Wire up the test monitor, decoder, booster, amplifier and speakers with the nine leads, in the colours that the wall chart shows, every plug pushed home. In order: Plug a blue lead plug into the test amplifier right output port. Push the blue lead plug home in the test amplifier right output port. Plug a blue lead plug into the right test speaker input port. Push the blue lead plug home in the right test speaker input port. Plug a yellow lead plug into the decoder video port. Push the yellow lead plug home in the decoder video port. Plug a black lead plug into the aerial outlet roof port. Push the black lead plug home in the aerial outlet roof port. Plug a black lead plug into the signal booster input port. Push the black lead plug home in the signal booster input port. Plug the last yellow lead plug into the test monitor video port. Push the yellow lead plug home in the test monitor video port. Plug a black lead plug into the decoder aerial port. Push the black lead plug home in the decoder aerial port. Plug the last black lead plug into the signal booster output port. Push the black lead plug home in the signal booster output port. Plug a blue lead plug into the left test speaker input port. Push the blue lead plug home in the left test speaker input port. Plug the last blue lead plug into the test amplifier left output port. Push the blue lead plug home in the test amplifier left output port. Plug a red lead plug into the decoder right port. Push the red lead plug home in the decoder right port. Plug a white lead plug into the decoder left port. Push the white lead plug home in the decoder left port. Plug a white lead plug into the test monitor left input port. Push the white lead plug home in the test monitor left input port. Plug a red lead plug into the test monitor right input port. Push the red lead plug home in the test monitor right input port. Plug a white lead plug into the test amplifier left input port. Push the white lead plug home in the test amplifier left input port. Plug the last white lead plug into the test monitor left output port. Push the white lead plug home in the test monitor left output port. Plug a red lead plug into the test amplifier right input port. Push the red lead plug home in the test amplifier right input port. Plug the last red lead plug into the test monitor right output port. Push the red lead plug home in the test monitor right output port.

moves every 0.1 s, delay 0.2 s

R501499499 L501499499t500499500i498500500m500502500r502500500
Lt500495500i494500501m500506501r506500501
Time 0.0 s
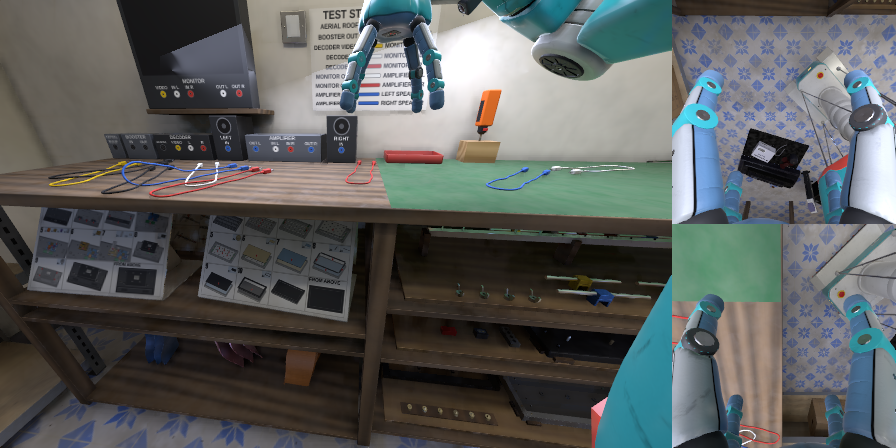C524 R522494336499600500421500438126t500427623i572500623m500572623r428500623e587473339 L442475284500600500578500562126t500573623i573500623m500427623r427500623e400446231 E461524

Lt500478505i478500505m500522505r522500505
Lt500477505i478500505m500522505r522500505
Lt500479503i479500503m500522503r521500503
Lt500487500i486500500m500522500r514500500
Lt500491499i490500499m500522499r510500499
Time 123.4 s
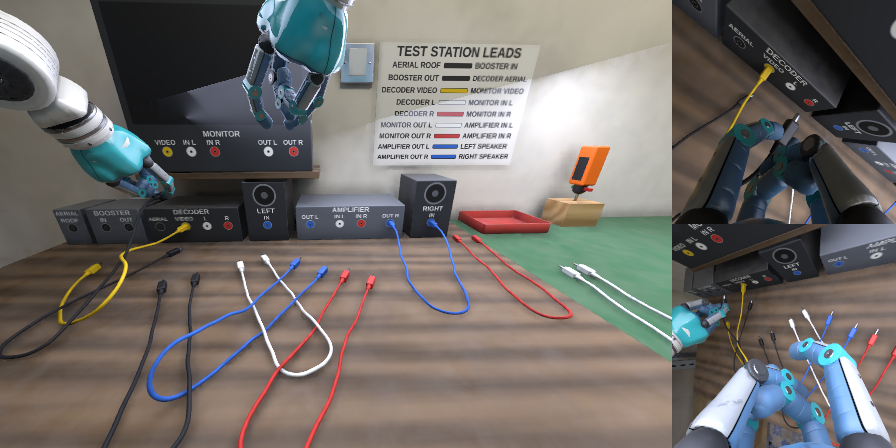C520 R487493326455575548551566445000t500516598i515500623m500484573r485500623e583452292 L424516349501575566502434575000t500484597i510500623m500516572r490500623e371475264 E500520

L498445501502500500500
L498445501502499500500
L499445500e505477502
L499445500501499500500
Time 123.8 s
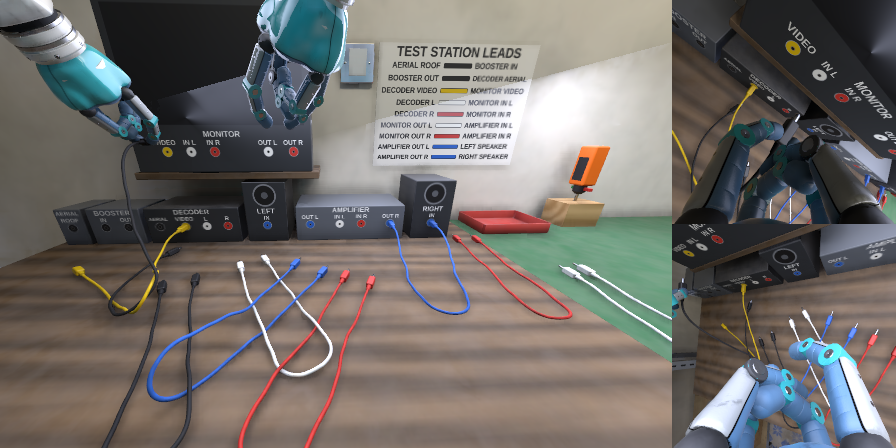C520 R487493326455575548551566445000t500516597i515500623m500484573r485500623e583452292 L424493349501574568502432574000t500484597i510500623m500516572r490500623e372466264 E500520

L499445500
L499446500501499500500
L499445501502499500500
L499445500
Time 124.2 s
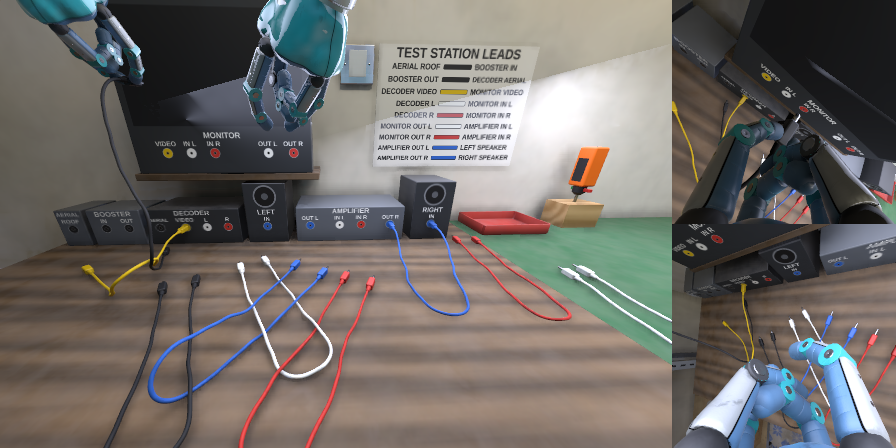C520 R487493326455575548551566445000t500516597i515500623m500484573r485500623e583452292 L423471350500573569501431573000t500484597i510500623m500516572r490500623e375457266 E500520

L498445500
L499445500502499500500
L499445500
L499445500
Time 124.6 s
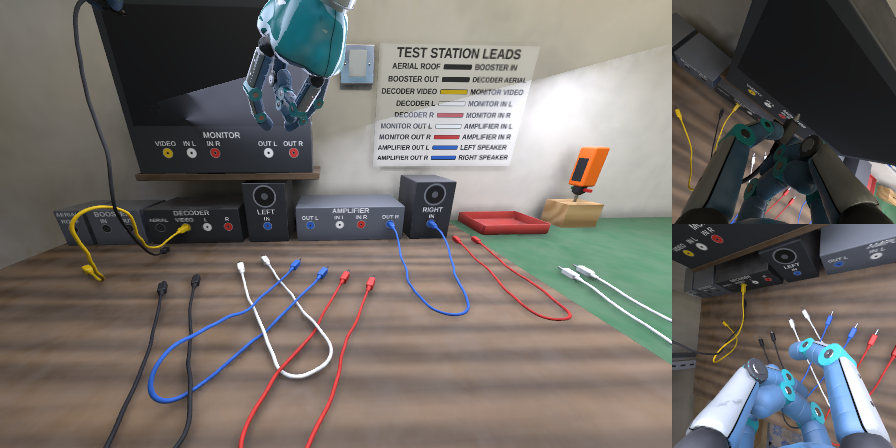C520 R487493326455575548551566445000t500516598i515500623m500484572r485500623e583452292 L423447350500571570500430571000t500484597i510500623m500516572r490500623e381448269 E500520

L499445500502499500500
L499446500
L499450499
L499456499
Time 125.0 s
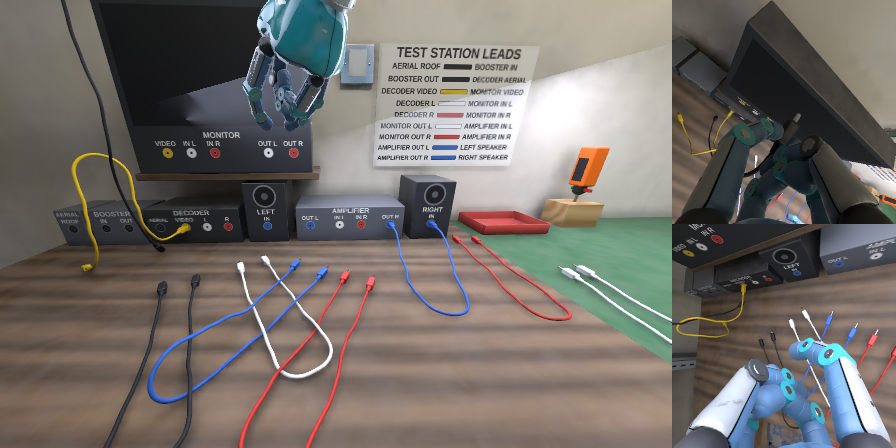C520 R487493326455575548551566445000t500516597i515500623m500484573r485500623e583452292 L422424351500570571499429570000t500484597i510500623m500516572r490500623e391437272 E500520

L499465500
L500474500500500501500
L500485499
hold
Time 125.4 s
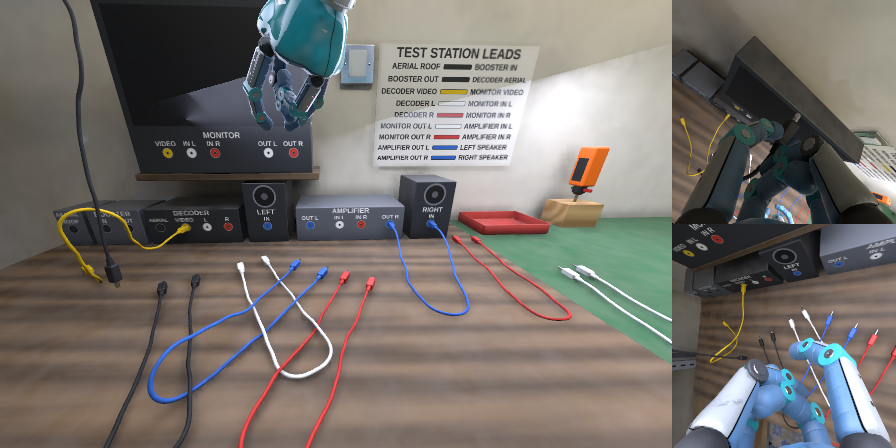C520 R487493326455575548551566445000t500516598i515500623m500484573r485500623e583452292 L422409351500570571500429570000t500484597i510500623m500516572r490500623e401428272 E500520

hold
hold
hold
hold
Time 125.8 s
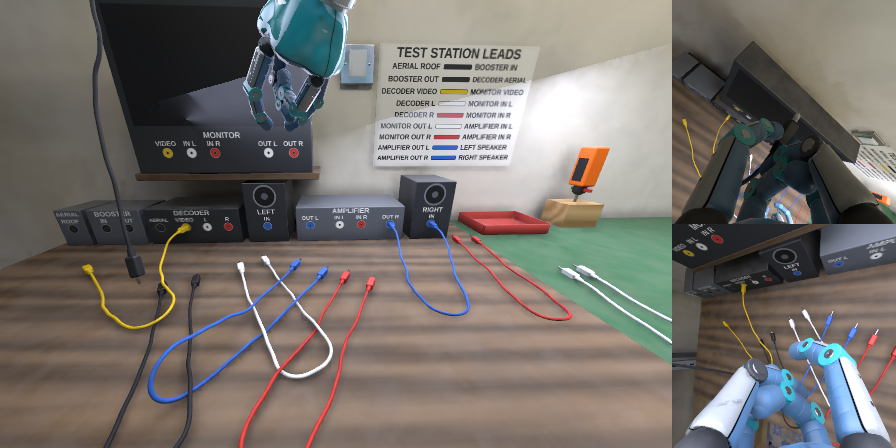C520 R487493326455575548551566445000t500516597i515500623m500484573r485500623e583452292 L422408351499570571500429570000t500484597i510500623m500516572r490500623e402427272 E500520

hold
hold
hold
hold
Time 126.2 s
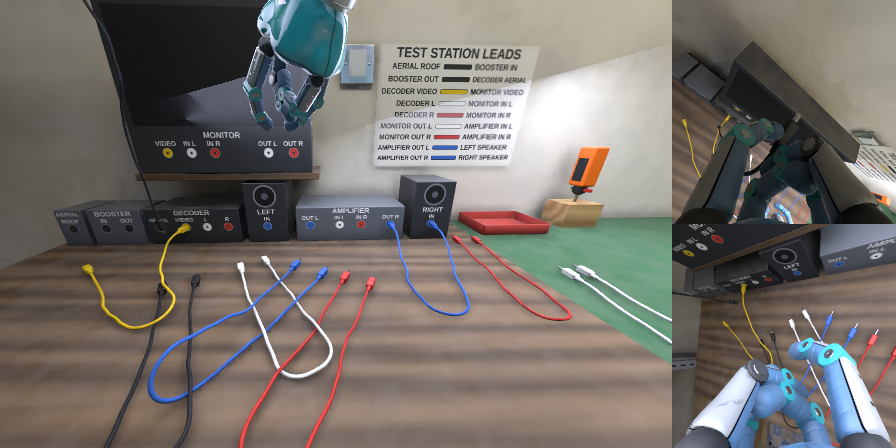C520 R487493326455575548551566445000t500516597i515500623m500484573r485500623e583452292 L422408351499570572500428570000t500484597i510500623m500516572r490500623e402427272 E500520

hold
hold
hold
hold
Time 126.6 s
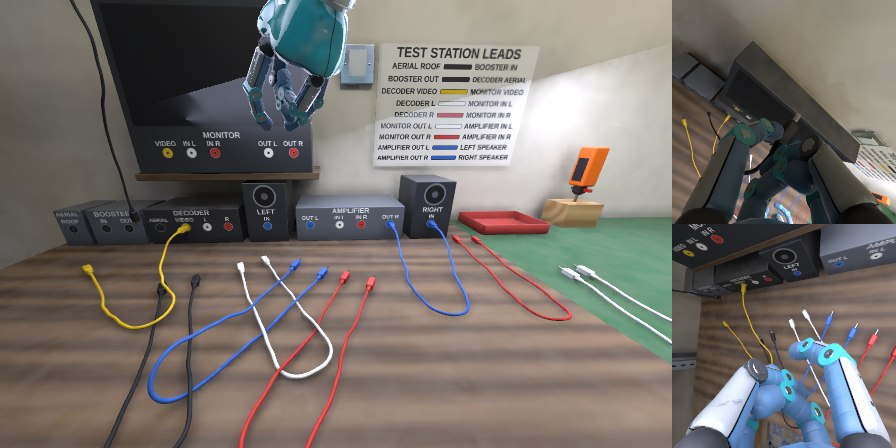C520 R487493326455575548551566445000t500516598i515500623m500484572r485500623e583452292 L422408351499570572500428570000t500484597i510500623m500516572r490500623e402427272 E500520

hold
hold
hold
hold
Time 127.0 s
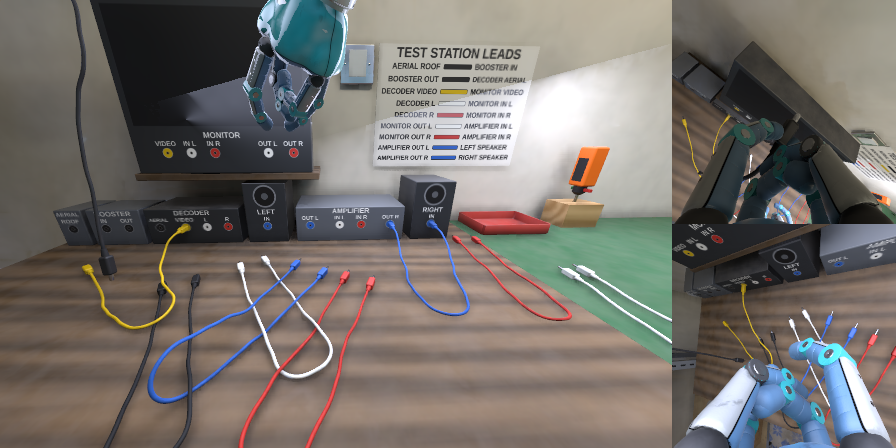C520 R487493326455575548551566445000t500516597i515500623m500484573r485500623e583452292 L422408351499570572500428570000t500484597i510500623m500516572r490500623e402427272 E500520

hold
hold
hold
hold
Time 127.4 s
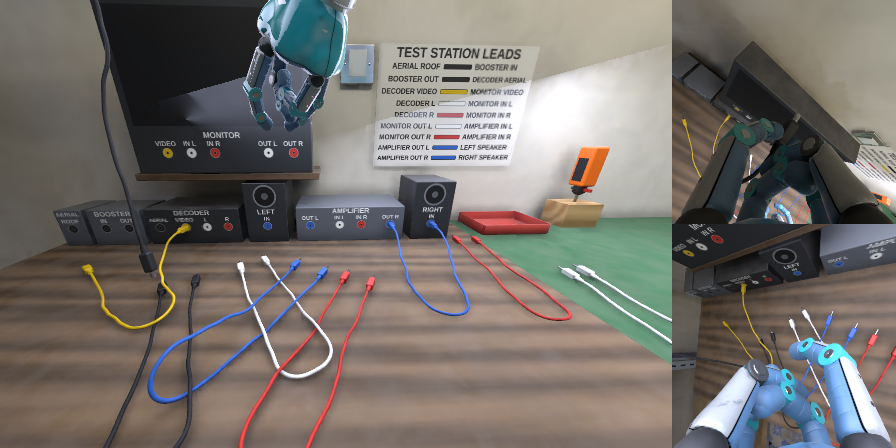C520 R487493326455575548551566445000t500516598i515500623m500484572r485500623e583452292 L422408351499570572500428570000t500484597i510500623m500516572r490500623e402427272 E500520

hold
hold
hold
hold
